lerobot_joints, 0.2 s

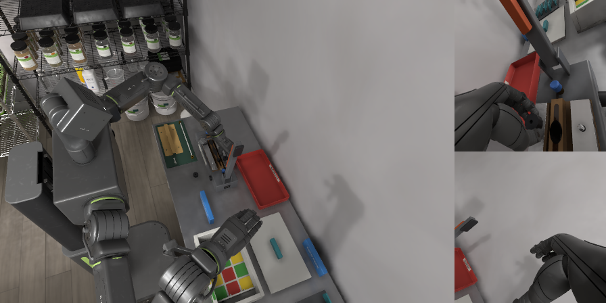R joints 148 96 -93 113 112 -75 0, 380 -371 1343, 44 24 -87, 76 41 50, 81, tips 13 -10 103, 18 89 104, 3 90 105, -11 90 102, -24 88 86. L joints 93 39 -114 96 86 -32 7, 550 91 934, -1 1 -100, -61 79 2, 16, tips 12 -26 104, 21 -54 105, 4 -55 105, -8 -33 51, -17 -33 46. Torso joints 757. Base. Camera 233 -575 1978, 26 54 -80, 93 -35 7
{"right_j1.pos": 148.0, "right_j2.pos": 96.4, "right_j3.pos": -92.6, "right_j4.pos": 113.4, "right_j5.pos": 112.3, "right_j6.pos": -74.8, "right_j7.pos": 0.1, "right_grip.pos": 100, "right_thumb_x.pos": 12.5, "right_thumb_y.pos": -10.4, "right_thumb_z.pos": 103.3, "right_index_x.pos": 17.7, "right_index_y.pos": 89.0, "right_index_z.pos": 104.3, "right_middle_x.pos": 3.3, "right_middle_y.pos": 89.6, "right_middle_z.pos": 105.3, "right_ring_x.pos": -10.5, "right_ring_y.pos": 89.9, "right_ring_z.pos": 102.2, "right_little_x.pos": -23.7, "right_little_y.pos": 87.8, "right_little_z.pos": 85.8, "left_j1.pos": 93.2, "left_j2.pos": 39.2, "left_j3.pos": -113.5, "left_j4.pos": 96.1, "left_j5.pos": 85.5, "left_j6.pos": -32.3, "left_j7.pos": 7.0, "left_grip.pos": 20, "left_thumb_x.pos": 12.3, "left_thumb_y.pos": -25.6, "left_thumb_z.pos": 103.6, "left_index_x.pos": 20.5, "left_index_y.pos": -54.1, "left_index_z.pos": 105.1, "left_middle_x.pos": 4.3, "left_middle_y.pos": -54.6, "left_middle_z.pos": 104.8, "left_ring_x.pos": -8.1, "left_ring_y.pos": -33.4, "left_ring_z.pos": 50.6, "left_little_x.pos": -17.4, "left_little_y.pos": -33.1, "left_little_z.pos": 45.8, "t1.pos": 757.4, "forward.pos": 0.0, "left.pos": 0.0, "turn_left.pos": 0.0}

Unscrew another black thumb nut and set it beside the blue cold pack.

{"right_j1.pos": 148.0, "right_j2.pos": 96.4, "right_j3.pos": -92.6, "right_j4.pos": 113.6, "right_j5.pos": 112.3, "right_j6.pos": -74.7, "right_j7.pos": 0.2, "right_grip.pos": 100, "right_thumb_x.pos": 12.5, "right_thumb_y.pos": -10.3, "right_thumb_z.pos": 103.3, "right_index_x.pos": 17.8, "right_index_y.pos": 89.0, "right_index_z.pos": 104.3, "right_middle_x.pos": 3.3, "right_middle_y.pos": 89.6, "right_middle_z.pos": 105.3, "right_ring_x.pos": -10.6, "right_ring_y.pos": 89.9, "right_ring_z.pos": 102.2, "right_little_x.pos": -23.7, "right_little_y.pos": 87.8, "right_little_z.pos": 85.8, "left_j1.pos": 91.7, "left_j2.pos": 38.4, "left_j3.pos": -111.3, "left_j4.pos": 104.0, "left_j5.pos": 52.8, "left_j6.pos": -46.1, "left_j7.pos": 60.1, "left_grip.pos": 2, "left_thumb_x.pos": 14.6, "left_thumb_y.pos": -44.9, "left_thumb_z.pos": 96.4, "left_index_x.pos": 18.4, "left_index_y.pos": -43.8, "left_index_z.pos": 101.3, "left_middle_x.pos": 4.4, "left_middle_y.pos": -43.9, "left_middle_z.pos": 100.7, "left_ring_x.pos": -8.1, "left_ring_y.pos": -33.4, "left_ring_z.pos": 48.6, "left_little_x.pos": -17.4, "left_little_y.pos": -33.1, "left_little_z.pos": 43.8, "t1.pos": 757.7, "forward.pos": 0.0, "left.pos": 0.1, "turn_left.pos": 0.0}
